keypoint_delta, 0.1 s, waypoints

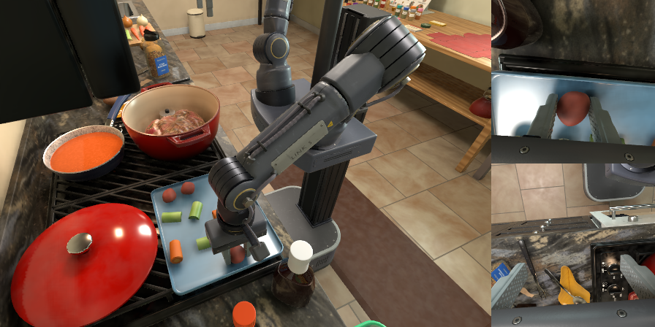R -149 273 1121, 0 100 0, 40 0 -92, 110. L -20 554 308, 0 100 0, -92 0 -40, 36. Base. Camera 575, 0 68 73, 100 0 0

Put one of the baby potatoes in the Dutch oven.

R500500500500500499500499499 L499493503504501501495501498 B500500500
